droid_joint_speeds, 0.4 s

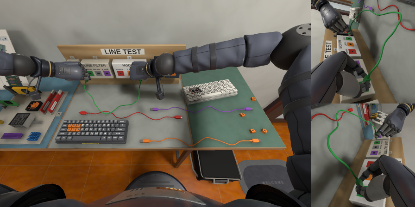R joints 101 19 -112 100 50 -29 7, 575 75 124, 63 3 -77, -2 100 2, 2, tips 15 34 125, 16 58 126, 6 45 64, -10 43 57, -22 42 52. L joints -41 130 4 97 28 31 17, 573 337 123, 63 -2 -78, 1 100 -2, 2, tips 15 -34 124, 16 -59 126, 7 -45 64, -10 -42 57, -22 -42 52. Torso joints 634. Base. Head 0 54. Camera 124 0 534, 59 0 -81, 0 -100 0

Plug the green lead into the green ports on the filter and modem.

[-0.01, -0.01, -0.01, -0.03, 0.01, 0.02, -0.02, 1.00, 0.000, 0.000, 0.000, 0.000, 0.000, 0.000, 0.000, 0.000, 0.000, 0.000, 0.000, 0.000, 0.000, 0.000, 0.000, -0.04, 0.01, 0.02, -0.03, 0.01, 0.01, 0.00, 1.00, 0.000, 0.000, 0.000, 0.000, 0.000, 0.000, 0.000, 0.000, 0.000, 0.000, 0.000, 0.000, 0.000, 0.000, 0.000, 0.000, 0.000, 0.000, 0.000, 0.00, 0.00]
